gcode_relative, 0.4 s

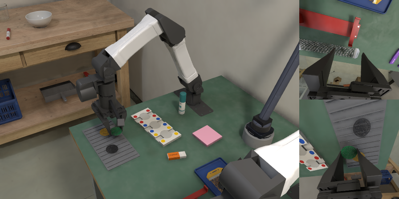R 431 -261 834, -1 -3 -100, 100 3 -1, 41. L 399 293 926, 1 0 -100, -3 100 0, 75. Camera 705 458 1535, -40 -70 -60, -87 50 0

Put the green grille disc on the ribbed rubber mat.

T1 G91 G1 X2.4 Y3.9 Z-1.9 A-0.2 B-0.3 C0.0 S40.2
T2 G91 G1 X0.0 Y-0.1 Z0.0
